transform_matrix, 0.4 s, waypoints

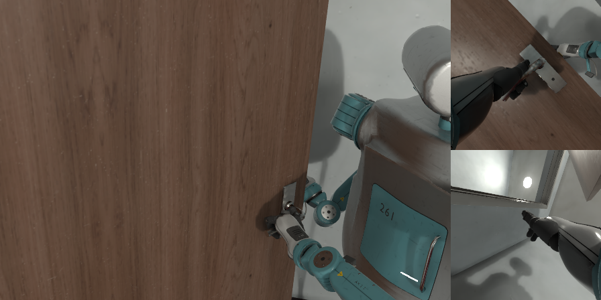R 71 -509 993, -12 -99 6, 48 -1 88, 0, tips 64 96 80, 23 80 105, 5 84 111. L 299 -211 978, -4 -67 -74, 4 74 -67, 0, tips 65 -96 78, 23 -55 84, 5 -51 83. Camera 1011 614 1790, -50 -73 -47, -84 55 4
right matrix: 0.870 0.478 -0.123 0.071 -0.137 -0.006 -0.991 -0.509 -0.474 0.878 0.060 0.993; gripper: 0.000; thumb: 0.064 0.096 0.080; index: 0.023 0.080 0.105; middle: 0.005 0.084 0.111
left matrix: -0.998 0.040 -0.041 0.299 0.057 0.739 -0.672 -0.211 0.003 -0.673 -0.740 0.978; gripper: 0.000; thumb: 0.065 -0.096 0.078; index: 0.023 -0.055 0.084; middle: 0.005 -0.051 0.083

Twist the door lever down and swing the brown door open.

right matrix: 0.870 0.478 -0.124 0.071 -0.136 -0.008 -0.991 -0.510 -0.474 0.878 0.058 0.992
left matrix: -0.996 0.064 -0.059 0.298 0.087 0.741 -0.666 -0.193 0.001 -0.668 -0.744 0.979; thumb: 0.064 -0.096 0.080; index: 0.022 -0.053 0.081; middle: 0.005 -0.049 0.079
